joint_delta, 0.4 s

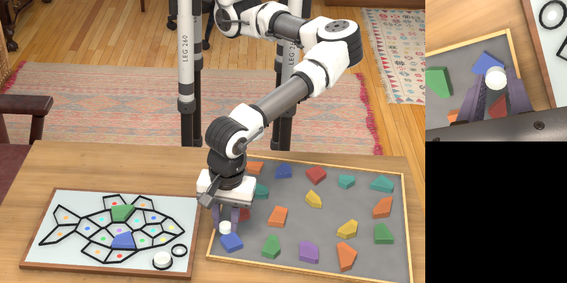R joints -44 101 100 92 79 80 -35, 790 -8 70, -1 0 -100, -19 -98 0, 26. Torso joints 668. Base. Camera 1680 18 946, -80 -5 -60, -6 100 0

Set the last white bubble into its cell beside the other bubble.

R629480512409505500460491
